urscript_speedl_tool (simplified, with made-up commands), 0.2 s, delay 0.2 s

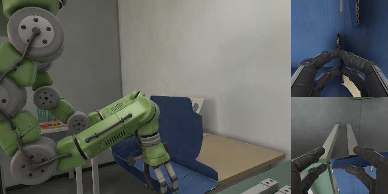R 40 333 583, 19 98 1, -45 8 89, 52, tips 18 -34 147, 18 34 147, -18 18 141, -18 -34 146. L -23 328 1008, 9 99 6, -54 0 84, 0, tips 18 3 146, 18 -6 147, -18 -2 146, -18 10 146. Base. Camera 388, 0 7 100, 100 4 0

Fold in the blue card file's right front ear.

right: speedl(in_tool([-0.042, 0.198, 0.038, -0.42, 0.01, 0.02]), a=5)
right: rq_move(148)
right: set_thumb([0.000, 0.000, 0.000])
right: set_index([0.000, 0.000, 0.000])
right: set_middle([0.000, 0.031, 0.001])
right: set_ring([0.000, 0.000, 0.000])
left: speedl(in_tool([-0.002, -0.002, 0.001, 0.00, 0.00, 0.00]), a=5)
left: rq_move(255)
left: set_thumb([0.000, 0.000, 0.000])
left: set_index([0.000, 0.000, 0.000])
left: set_middle([0.000, 0.000, 0.000])
left: set_ring([0.000, 0.000, 0.000])
set_base([0.000, 0.000, 0.00])
